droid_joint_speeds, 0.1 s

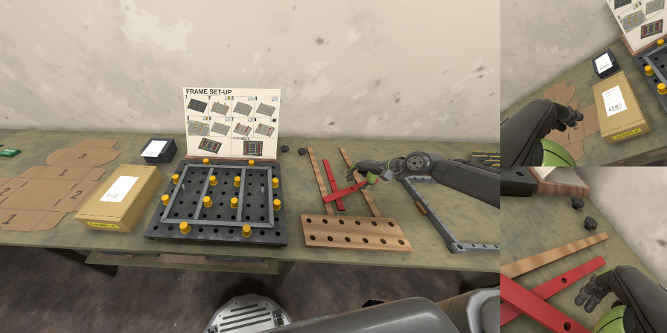R joints 85 89 -104 92 102 -34 -17, 441 -501 878, 1 2 -100, 98 22 1, 35, tips 15 22 124, 24 72 126, 6 72 125, -10 40 66, -21 39 60. L joints 74 107 -35 120 104 -86 20, 302 430 1179, 0 0 -100, -100 0 0, 96, tips 15 12 123, 21 -106 124, 4 -106 125, -13 -107 122, -28 -104 102. Torso joints 419. Base. Head -10 45. Camera 100 -15 1391, 70 -12 -71, -18 -98 0

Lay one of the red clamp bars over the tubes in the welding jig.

[-0.08, -0.02, -0.05, -0.03, 0.06, 0.13, -0.07, 0.63, 0.000, 0.000, 0.000, 0.000, 0.000, 0.000, 0.000, 0.000, 0.000, 0.000, 0.000, 0.000, 0.000, 0.000, 0.000, 0.00, 0.00, 0.00, 0.00, 0.00, 0.00, 0.00, 0.00, 0.000, 0.000, 0.000, 0.000, 0.000, 0.000, 0.000, 0.000, 0.000, 0.000, 0.000, 0.000, 0.000, 0.000, 0.000, 0.000, 0.000, 0.000, 0.00, 0.00, 0.00]
